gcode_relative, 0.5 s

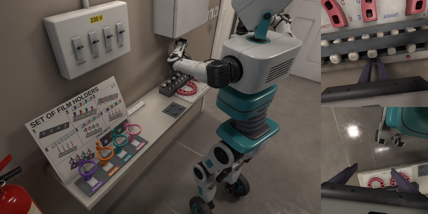R 289 -200 222, 0 0 -100, 0 100 0, 128. L 611 18 30, 20 7 -98, -32 95 0, 22. Base. Camera -410 842 795, 63 -45 -63, -57 -82 2

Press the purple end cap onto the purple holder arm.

T2 G91 G1 X-0.1 Y0.2 Z-11.3 A0.0 B0.0 C0.0 S0.0
